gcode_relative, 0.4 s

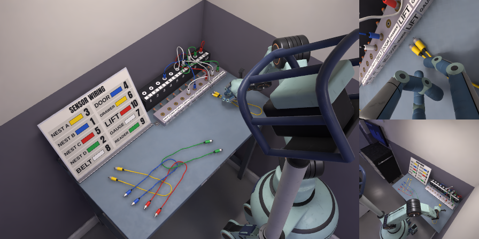R 476 -236 48, 62 16 -77, -75 -19 -64, 26, tips 0 28 102, 15 9 147, -15 8 146. Base. Camera -89 673 1240, 41 -43 -80, -72 -70 0

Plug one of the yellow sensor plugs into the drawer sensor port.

G91 G1 X2.4 Y1.5 Z-3.5
